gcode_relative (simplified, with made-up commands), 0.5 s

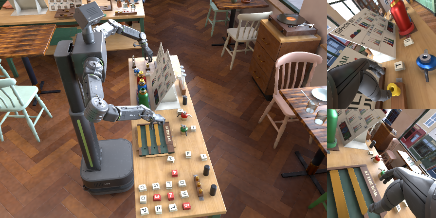R 411 -339 150, 0 0 -100, 87 49 1, 62, tips 13 2 105, 20 77 105, 5 77 105, -8 34 55, -18 33 50. L 424 519 98, 0 -1 -100, -55 83 0, 42, tips 12 -12 104, 20 -66 106, 5 -67 105, -8 -34 55, -18 -33 50. Base. Camera 308 -1495 1312, 9 74 -66, 99 -13 -1

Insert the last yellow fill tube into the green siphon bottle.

T1 G91 G1 X0.0 Y0.0 Z0.0 A0.0 B0.0 C0.0 S62.7
T2 G91 G1 X0.8 Y1.5 Z-2.1 A0.1 B0.0 C0.2 S42.0
